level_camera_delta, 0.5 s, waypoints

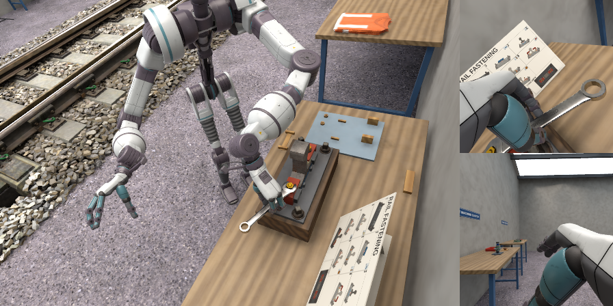R -561 838 555, 15 60 -79, -61 -57 -55, 119, tips 21 -14 152, 30 130 154, 6 130 155. L -11 924 608, 2 100 2, -64 0 77, 19, tips 23 -37 153, 31 -76 155, 7 -77 154. Base. Camera 1112, -12 71 69, 99 17 0

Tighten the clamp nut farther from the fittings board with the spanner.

R500499501t500500500i500500500m500500500 L472500551501556501485t503475492i499518493m500508497 B500500500
